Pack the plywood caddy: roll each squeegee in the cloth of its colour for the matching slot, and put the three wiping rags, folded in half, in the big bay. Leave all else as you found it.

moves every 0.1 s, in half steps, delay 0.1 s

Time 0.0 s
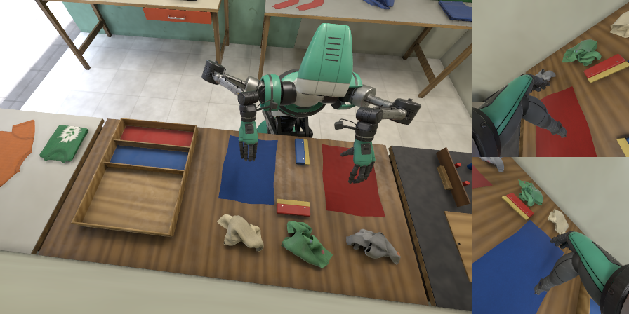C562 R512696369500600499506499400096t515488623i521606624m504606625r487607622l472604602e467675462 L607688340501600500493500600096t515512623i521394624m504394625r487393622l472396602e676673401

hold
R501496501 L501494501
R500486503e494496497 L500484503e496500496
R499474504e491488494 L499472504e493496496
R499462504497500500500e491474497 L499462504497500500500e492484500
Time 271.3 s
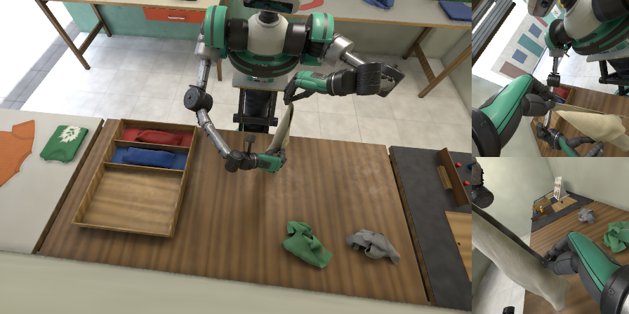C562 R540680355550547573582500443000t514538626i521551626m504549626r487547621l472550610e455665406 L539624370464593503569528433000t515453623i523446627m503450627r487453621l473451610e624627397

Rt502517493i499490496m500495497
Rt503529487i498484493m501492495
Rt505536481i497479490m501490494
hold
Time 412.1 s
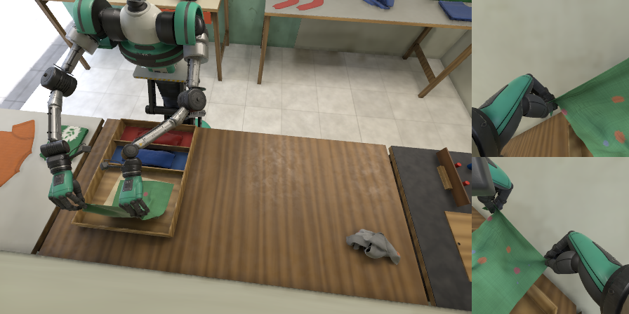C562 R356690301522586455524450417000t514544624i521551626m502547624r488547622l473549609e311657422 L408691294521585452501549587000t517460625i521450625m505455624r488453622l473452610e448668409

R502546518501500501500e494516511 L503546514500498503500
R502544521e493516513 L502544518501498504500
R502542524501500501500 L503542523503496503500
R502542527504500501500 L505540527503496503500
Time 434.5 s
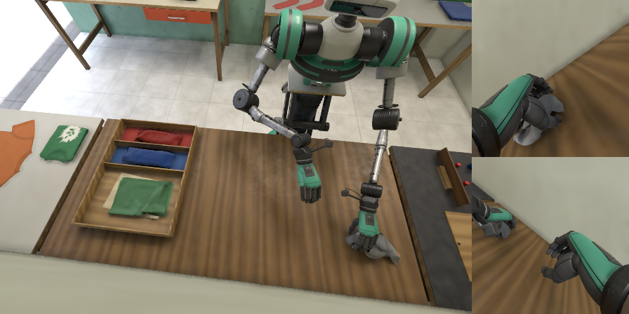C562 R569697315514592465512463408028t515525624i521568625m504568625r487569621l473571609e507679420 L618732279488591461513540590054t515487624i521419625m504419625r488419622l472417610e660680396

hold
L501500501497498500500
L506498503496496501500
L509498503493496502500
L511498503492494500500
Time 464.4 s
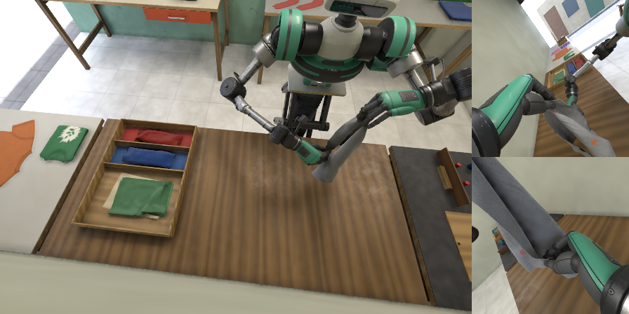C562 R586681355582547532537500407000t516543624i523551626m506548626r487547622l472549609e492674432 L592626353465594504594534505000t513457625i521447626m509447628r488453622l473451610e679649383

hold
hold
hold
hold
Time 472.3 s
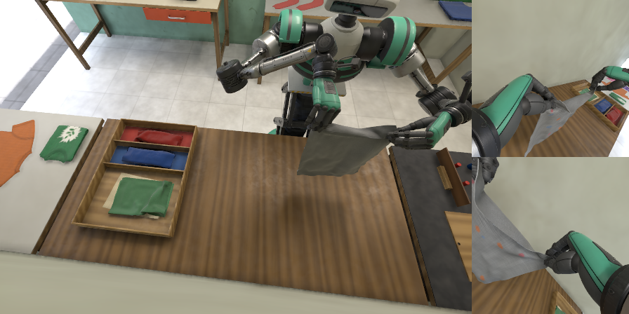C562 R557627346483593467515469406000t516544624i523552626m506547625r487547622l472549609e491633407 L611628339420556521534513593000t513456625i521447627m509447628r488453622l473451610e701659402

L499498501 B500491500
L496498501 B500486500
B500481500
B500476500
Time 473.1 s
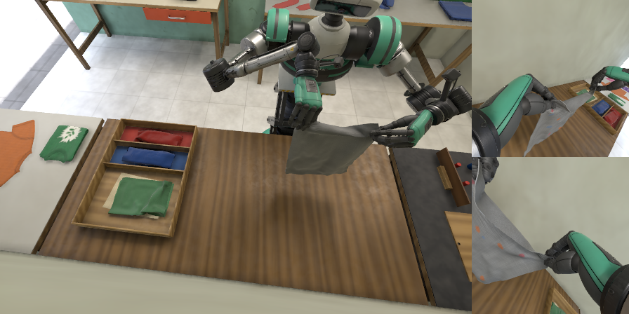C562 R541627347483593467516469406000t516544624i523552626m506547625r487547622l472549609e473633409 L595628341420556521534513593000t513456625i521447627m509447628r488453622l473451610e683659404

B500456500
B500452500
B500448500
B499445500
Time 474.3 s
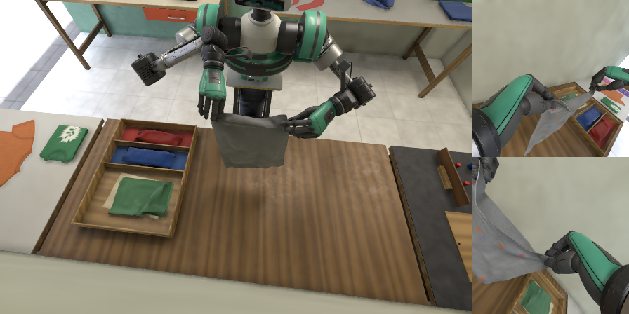C562 R472627356483593467515469406000t516544624i523552626m506547625r487547622l472549609e402633417 L526628349420556521534514593000t513456625i521447627m509447628r488453622l473451610e612659412

B499431500
B499431500
B499431500
B500433500
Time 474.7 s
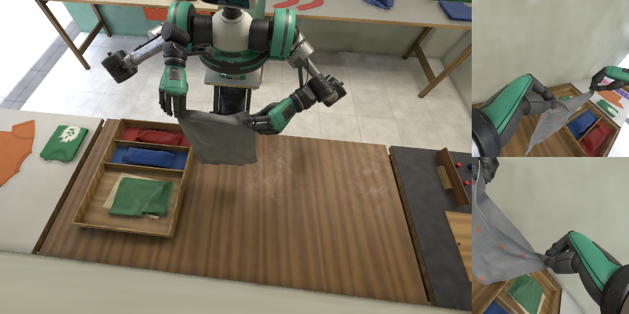C562 R444627359483593467515469406000t516544624i523552626m506547625r487547622l472549609e374633421 L498628352420556521534513593000t513456625i521447627m509447628r488453622l473451610e584659416

B500434500
B500435500
B500437500
B500439500
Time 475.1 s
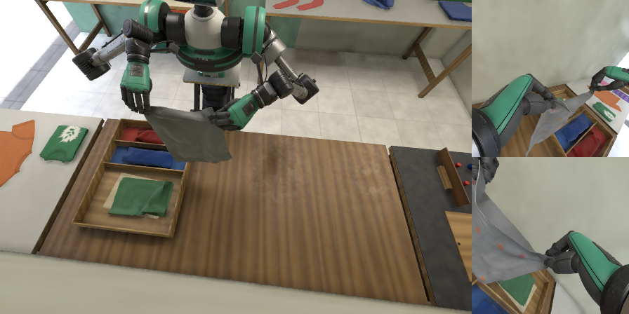C562 R417627362483593467515469406000t516544624i523552626m506547625r487547622l472549609e348633423 L471628355420556521534513593000t513456625i521447627m509447628r488453622l473451610e557659419

B499441500
B499444500
B499447500
B500450500
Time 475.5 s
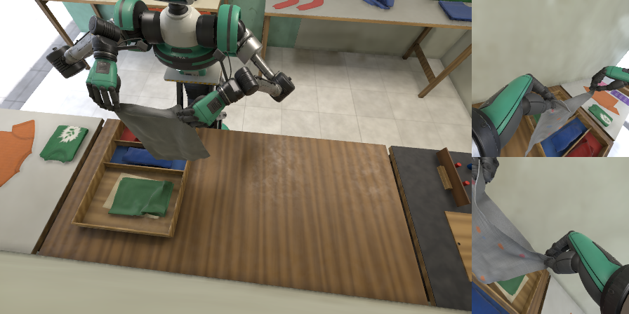C562 R393627365483593467515469406000t516544624i523552626m506547625r487547622l472549609e324633426 L447628358420556521534513593000t513456625i521447627m509447628r488453622l473451610e534659421

B500454500
B500458500
B500462500
B500465500
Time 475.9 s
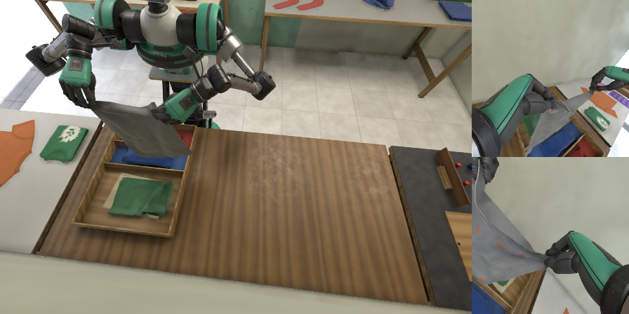C562 R374627367483593467515469406000t516544624i523552626m506547625r487547622l472549609e307634428 L428628360420556521534513593000t513456625i521447627m509447628r488453622l473451610e517659423

B500470500
B499474500
B500479500
B500484500
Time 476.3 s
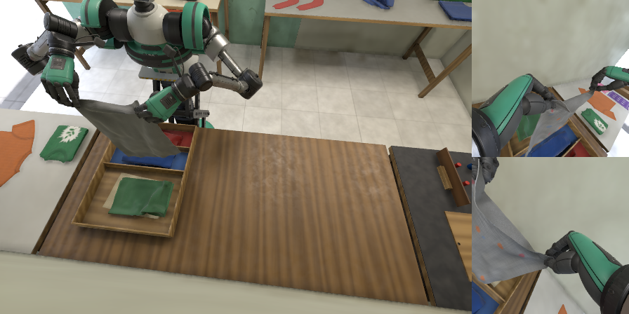C562 R362627368483593467515469406000t516544624i523552626m506547625r487547622l472549609e296634430 L416628362420556521534513593000t513456625i521447627m509447628r488453622l473451610e505659425

B500489500
B500493500
hold
hold
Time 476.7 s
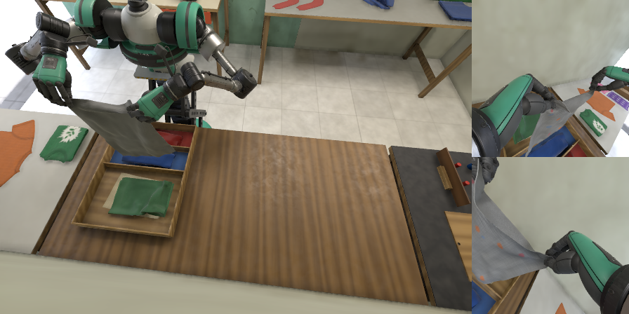C562 R358627369483593467515469406000t516544624i523552626m506547625r487547622l472549609e292634430 L412628362420556521534513593000t513456625i521447627m509447628r488453622l473451610e502659425

hold
hold
hold
hold
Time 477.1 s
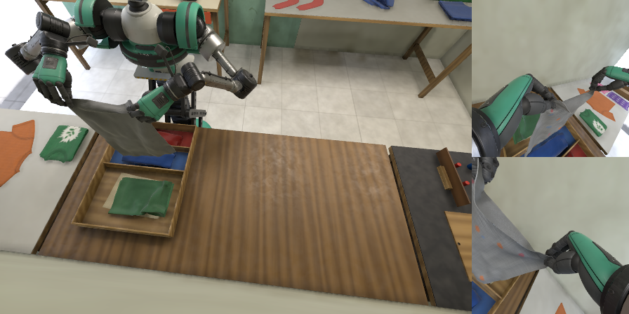C562 R359627368483593467515469406000t516544624i523552626m506547625r487547622l472549609e293633430 L413628362420556521534513593000t513456625i521447627m509447628r488453622l473451610e502659425

hold
hold
hold
hold
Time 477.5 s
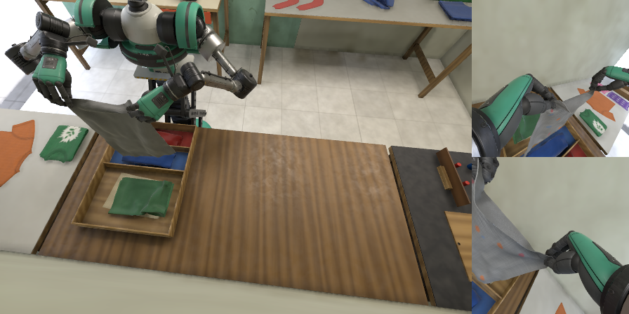C562 R358627368483593467515469406000t516544624i523552626m506547625r487547622l472549609e292633430 L413628362420556521534513593000t513456625i521447627m509447628r488453622l473451610e502659425

hold
hold
hold
hold
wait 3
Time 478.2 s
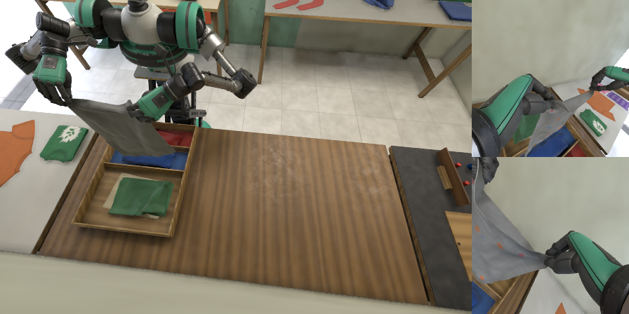C562 R358627368483593467515469406000t516544624i523552626m506547625r487547622l472549609e292633430 L413628362420556521534513593000t513456625i521447627m509447628r488453622l473451610e502659425

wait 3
L500502500501498501500
R500500500501502499500 L501506501
R500502500501502496500 L503512500501494504500
R499504499503502494500 L504516501503492506500
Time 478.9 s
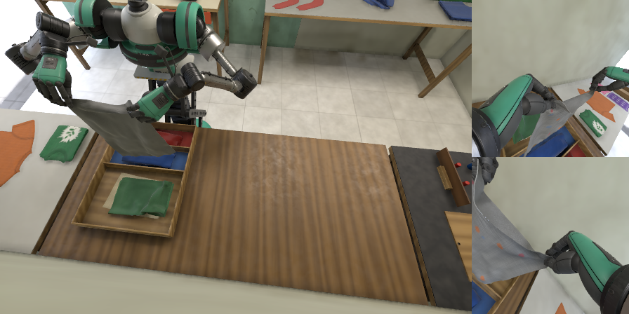C562 R358627368484593468514470406000t516544624i523552626m506547625r487547622l472549609e293634430 L413629362419555521533513593000t513456625i521447627m509447628r488453622l473451610e503660426

R497508500504504493500 L504524501506492508500
R497512500503506491500 L504526501506490508500
R497516497503506491500 L503530500506490508500
R499518496504504490500 L501530499506488508500
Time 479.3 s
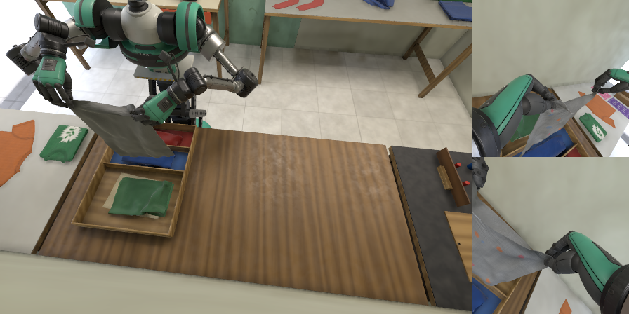C562 R358630368488595470510471405000t516544624i523552626m506547625r487547622l472549609e292636430 L413633362415550517526512596000t513456625i521447627m509447628r488453622l473451610e505663432

R497520494506504491500 L501532499506488508500
R497526492506504491500 L501534496504488507500
R498530487504504490500 L498536490504490507500
R497534483504502490500 L498536484504490507500
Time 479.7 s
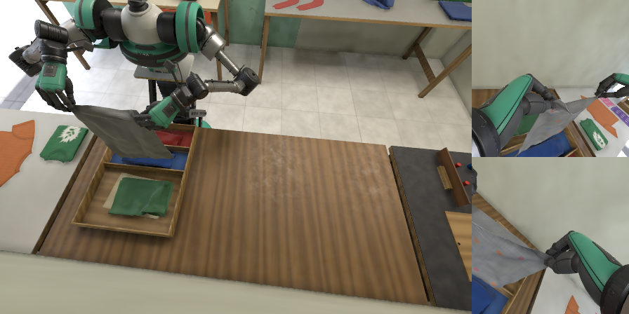C562 R358634367493596474506474404000t516544624i523553626m506547625r487547622l472549609e291639432 L414640361411545511517509598000t513456625i521447627m509447628r488453622l473451610e507666437

R495532479504502493500 L497532480503490506500
R495526476 L498526476501492501500
R498520473500500497500 L498522473500494500500
R498518470500500497500 L498518470
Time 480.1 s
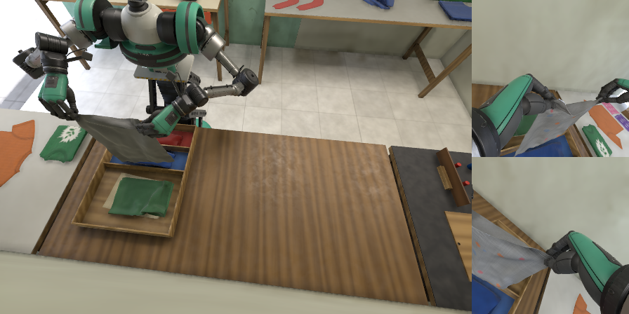C562 R357641362497597476503476403000t516544624i523552626m506547626r487547622l472549609e291642432 L413646357409542507511508599000t513456625i521447626m509447628r488453622l473451610e505669437

R497516466500500497500 L495516468500498500500
R495516465500500497500 L495514465500498500500
R495516462 L495514465500496500500
R495516462500500497500 L497516466
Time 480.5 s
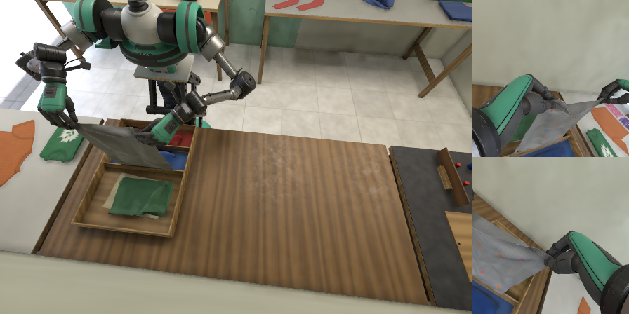C562 R357644355499597476503476403000t516544624i523552626m506547626r487547622l472549609e293644431 L412650350409542505510508599000t513456625i521447626m509447628r488453622l473451610e501671434

R495516465 L497514466500496500500
R497516466499500499500 L497516466
R497516466 L497516466500496500500
R495516468499498499500 L498518467
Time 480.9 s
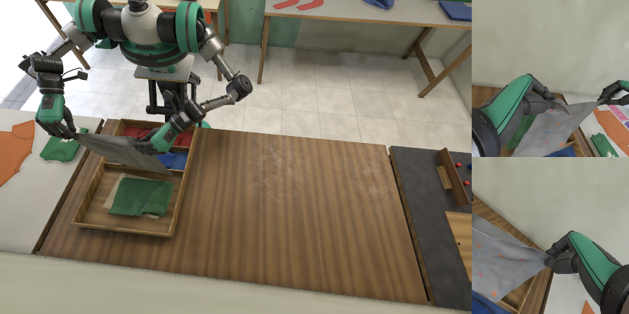C562 R356648348500597476503476403000t516544624i523552626m506547626r487547622l472549609e295645430 L411653343409542504508508599000t513456625i521447626m509447628r488453622l473451610e497672430

R495518468 L497518469
R495518468e504500496 L497518469499496499500
R497520466 L497518469
R498518467500498500500 L497518469
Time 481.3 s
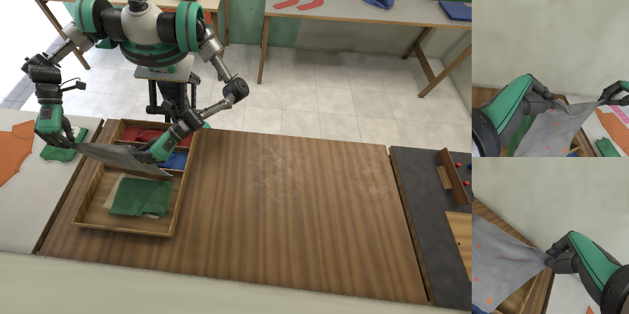C562 R355651341501597476504476403000t516544624i523552626m506547626r487547622l472549609e296646429 L410657336409542502506509599000t513456625i521447626m509447628r488453622l473451610e494673428

R497518469 L497518469500496500500
R495520470497498500500 L497520469
R497522469497498500500 L498520470499496499500
R497522469 L497520472
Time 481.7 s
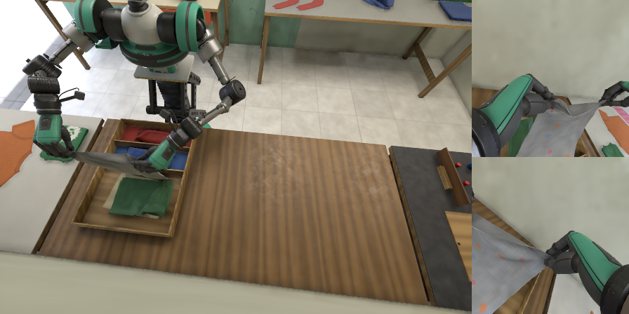C562 R354656334501597476505476403000t516544624i523552626m506547626r487547622l472549609e298647428 L410661329409542500504509600000t513456625i521447626m509447628r488453622l473451610e490673425

R497522472500498500500 L497522472499496499500
R497522472499498499500 L497522472
R497524472497498500500 L498522473500496497500
R495524473497498500500 L498524473500496497500
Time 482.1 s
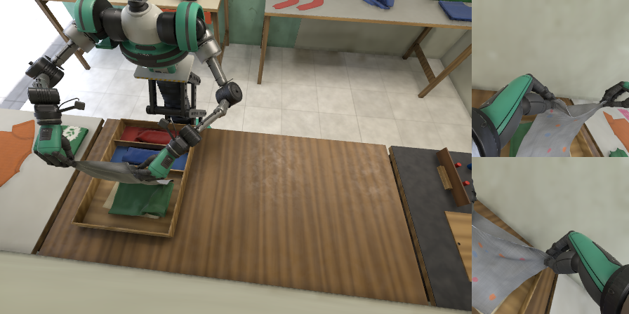C562 R353660328502597476507475403000t516544624i523552626m506547626r487547622l472549609e300649426 L409666323410543498503510600000t513456625i521447626m509447628r488453622l473451610e486674422

R497524475497498500500 L497526475
R498526473 L497526475499496499500
R498528473497498500500 L497526475
R497526475 L498526476500496497500
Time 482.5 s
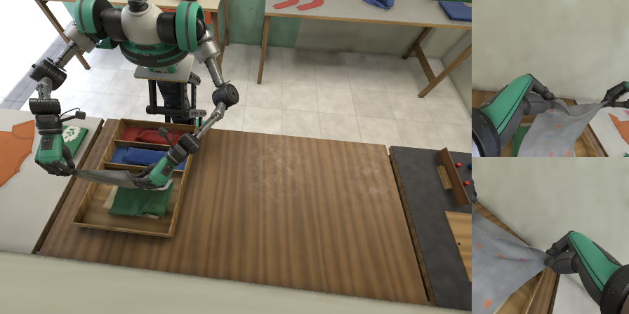C562 R353666322502597474508474404000t516544624i523552626m506547626r487547622l472549609e303650425 L408671318411545496501510599000t513456625i521447626m509447628r488453622l473451610e482674420

R498524479497498500500 L498524479
R498520484 L498520482499496499500
R497516489 L498516487
R498508490499500499500 L498510493
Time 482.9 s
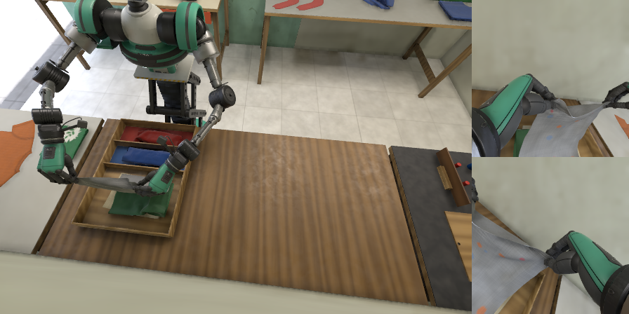C562 R352671318502596473509473404000t516544624i523552626m506547626r487547622l472549609e305652424 L408676314411545494499511599000t513456625i521447626m509447628r488453622l473451610e479674419

R499504496 L501504496
hold
hold
hold
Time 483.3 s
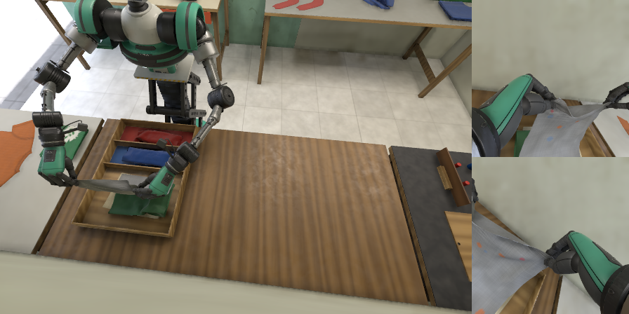C562 R352672317502596473509473404000t516544624i523552626m506547626r487547622l472549609e305652424 L408677313411546494499511599000t513457625i521447626m509447628r488453622l473451610e478674418

hold
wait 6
R501502496 L500502497500498500500
R500504492497500500500 L498504493499496499500
R501508487 L498508487499494499500
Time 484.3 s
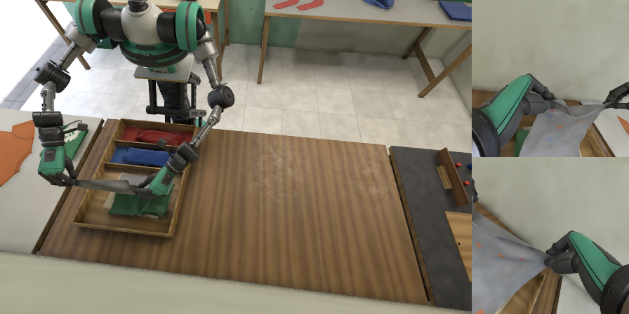C562 R352672317503596473509473404000t516544624i523552626m506547626r487547622l472549609e305652424 L408677312411546493498511599000t513457625i521447626m509447628r488453622l473451610e478674418

R500510483497500500500 L500510483499492499500
R500514477496500499500 L500514480499490499500
R500516475 L500516477497488497500
R501520476496500499500 L500520477499486496500
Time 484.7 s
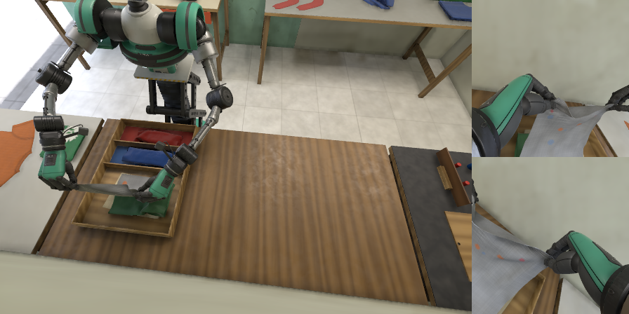C562 R352674313503595470509470405000t516544624i523552626m506547626r487547622l472549609e308653423 L408680309412547488492512599000t513457625i521447626m509448628r488453622l473451610e476674417

R500520477494500500500 L500520477499486496500
R500522477494500500500 L500520477497486497500
R500522477494500500500 L500522477497488497500
R501524476494500500500 L500522477497490497500
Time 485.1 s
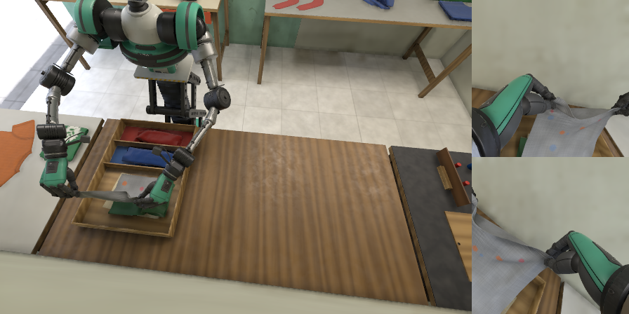C562 R352679307503595467509467406000t516544624i523552626m506547626r487547622l472549609e311654421 L408684303415548479483514598000t513457625i521447626m509448628r488453622l473451610e473675417

R501526476494500500500 L500524477499490496500
R500526480494500500500 L501526479499490496500
R498528484493500499500 L500528483499490496500
R500528489e507506501 L500528489497492497500
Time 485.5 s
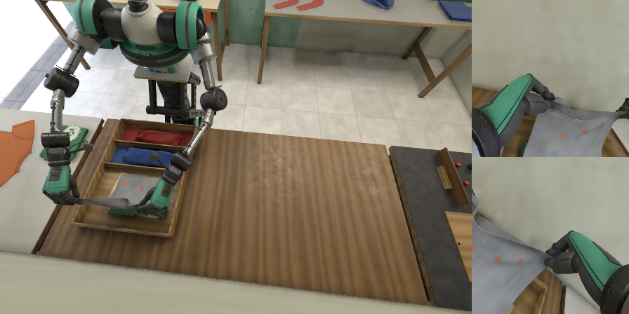C562 R352684303503593464509464407000t516543624i523552626m506547626r487547622l472549609e314656421 L408690299418550473477516596000t513457625i521447626m509448628r488453622l473451610e469675415

R498530493496498499500e504506501 L498530493499494499500
R500530497496498499500e503508503 L498532493500494497500
R501534499 L500532494499496496500
R499534499497498500500 L499532496499496496500
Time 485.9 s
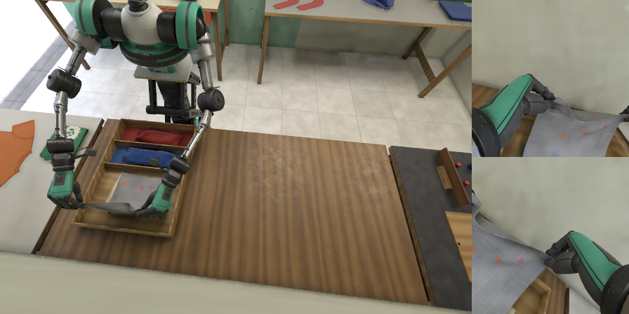C562 R352691301504592461510461408000t516543624i523552626m506547626r487547622l472549609e316657421 L408696297420551468474517595000t513457625i521447626m509448628r488453622l473451610e466675415

R500534500497498500500 L499532499499498496500
R500532503 L499532501499502496500
R502530507 L503530503499506499500
R502530513500498500500 L504528507499508499500
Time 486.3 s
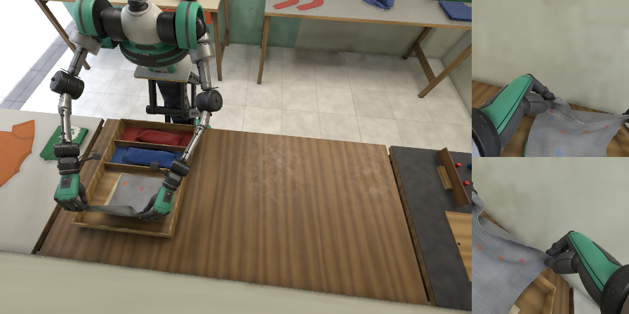C562 R352698301505592460511460409000t516543624i523552626m506547626r487547622l472549609e316660422 L407703297421553468474519595000t513457625i521447626m509448627r488453622l473451610e465675415

R502528516 L503526511500508497500
R500528520503498500500 L503526514500508497500
R502524518 L502524516500510497500
R502522521503498500500 L502520516500512497500
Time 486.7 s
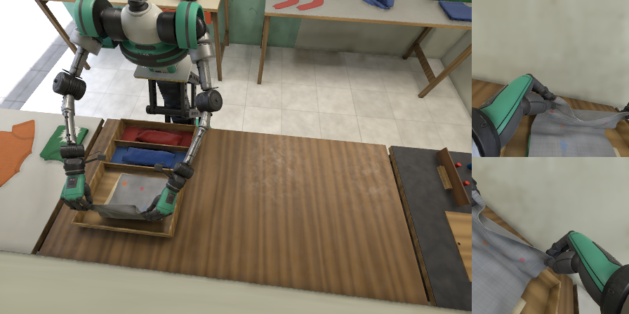C562 R353703304505592461512461409000t516544624i523552626m506547626r487547622l472549609e315663424 L408708299420554473480520596000t513457625i521447626m509448628r488453622l473451610e465676416

R502520521 L500516514500512497500
R502518521501498501500 L502516516500512497500
R503518523 L502514518501512496500
R503514523503498500500 L502512518501514496500
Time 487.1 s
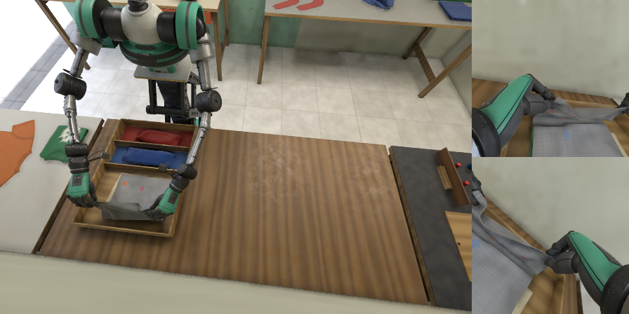C562 R353708309505592462513462408000t516544624i523552626m506547626r487547622l472549609e313666427 L408712302419556480489520597000t513457625i521447626m509448628r488453622l473451610e464677416

R502516524503498500500 L503512520500514497500
R502514524 L503510520500514497500
R503514525501498499500 L503510520500512497500
R502514524501496499500 L502508518500512497500
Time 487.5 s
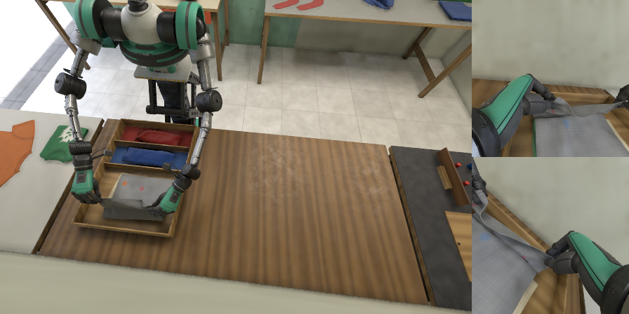C562 R354711314505593464514463408000t516544624i523552626m506547626r487547622l472549609e310668430 L409715307419558488499520598000t513457625i521447626m509448628r488453622l473451610e465677417

R503512523 L502510518500514494500
R503512523501498501500 L503508517500514494500
R502512521 L503508517499514496500
R502512521503498500500 L503508517499512496500
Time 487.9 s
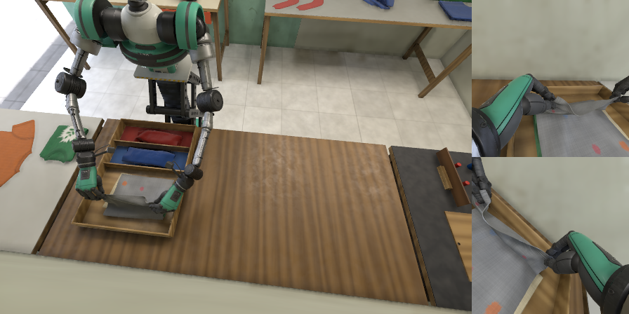C562 R354714318506593464516464408000t516544624i523552626m506547626r487547622l472549609e308670433 L409717311420560495509520598000t513457625i521447626m509448628r488453622l473451610e466677417

R503510520 L500508517499512496500
R502510518 L500506517499512496500
R503510520500498500500e487502510 L502506516500514497500
R500510520 L502506516500514494500
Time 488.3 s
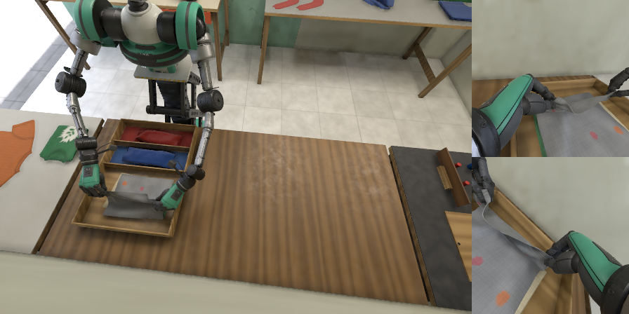C562 R355716322506594465516465408000t516544624i523552626m506547626r487547622l472549609e306671436 L409718314422562501518520596000t513457625i521447626m509447628r488453622l473451610e466677417

R502508518500498500500 L502506516500514494500
R502510518 L502506516499512496500
R503508520 L502504516499512496500
R503508520501498501500 L502504516499512496500
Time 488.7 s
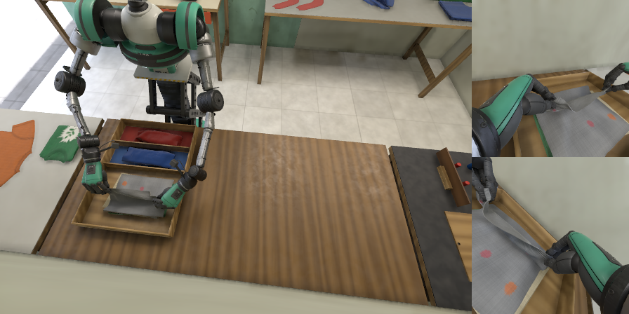C562 R355718326507594465517465408000t516544624i523552626m506547626r487547622l472549609e304672438 L410720318424565508527520594000t513456625i521447626m509447628r488453622l473451610e467676416

R502508518 L502504516499512496500
R500508514 L500504514500512497500
R502506513501498499500 L500502511500510497500
R502502510 L499500507500508497500
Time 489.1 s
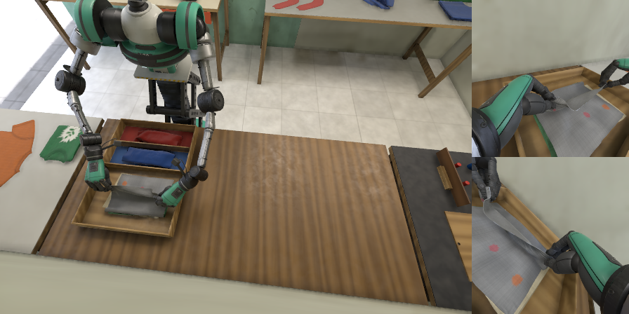C562 R355720329506594466518466408000t516544624i523552626m506547626r487547622l472549609e303673440 L410721321427567514536520591000t513456625i521447626m509447628r488453622l473451610e467675415

R502502507 L500500506
hold
hold
hold
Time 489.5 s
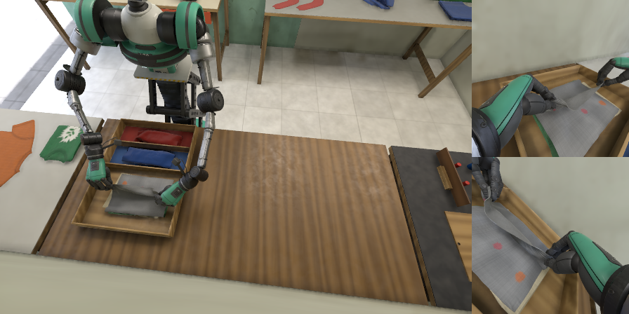C562 R356720330507594467519466408000t516544624i523552626m506547626r487547622l472549609e302673441 L410721322428568516538519590000t513456625i521447626m509447628r488453622l473451610e467675415

hold
R500500503 L500500503499502499500
R500500506 L500500506499504499500
R502500510 L502500510499506499500e511498500
R502502513 L503500511499506499500e513498501
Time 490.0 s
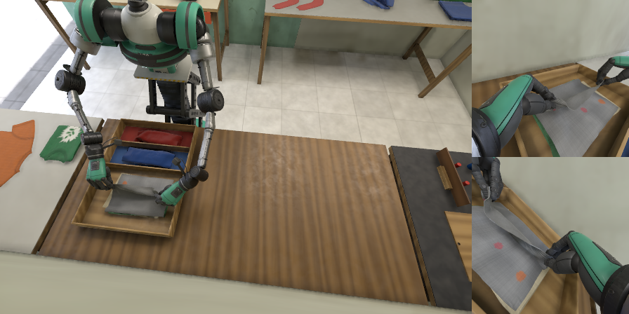C562 R356720331507594467519466408000t516544624i523552626m506547626r487547622l472549609e302673441 L410721323429568517540520589000t513456625i521447626m509447628r488453622l473451610e468675415

R502504516 L503500514499506496500
R502504518 L503500517499508496500
R503504520 L502502518499510496500
R504504518 L503502517499510499500
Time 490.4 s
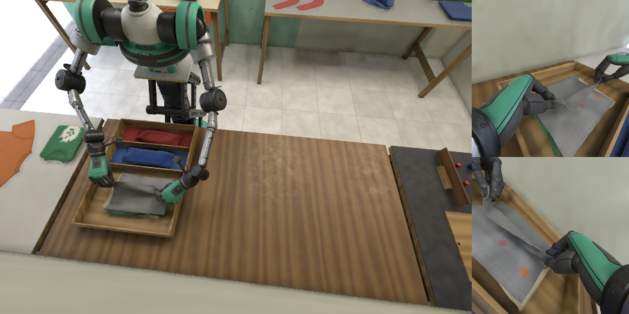C562 R356721335507594467519466408000t516544624i523552626m506547626r487547622l472549609e301675444 L411722326432570520546520587000t513456625i521447626m509447628r488453622l473451610e470675416

R504504518 L503502517499510499500
R503506517 L504502518499510496500
R503506520 L503502517499508496500
R503506520 L502504518499508496500
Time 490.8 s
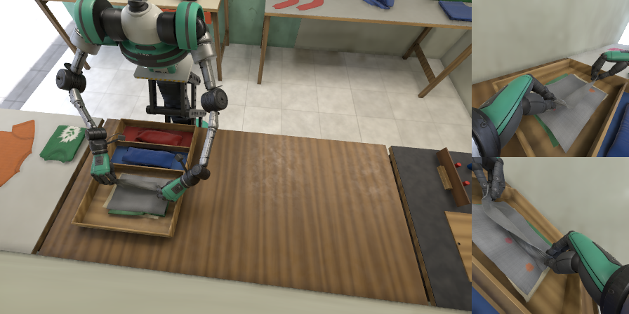C562 R357723339507594467519466408000t516544624i523552626m506547626r487547622l472549609e300676446 L412722330435572524552519583000t513456625i521447626m509447628r488453622l473451610e471676417

R503506520 L502504518497510497500
R504506518 L503504517497510497500
R504508518 L504504518499510496500
R504506518501500501500 L504504518499508496500
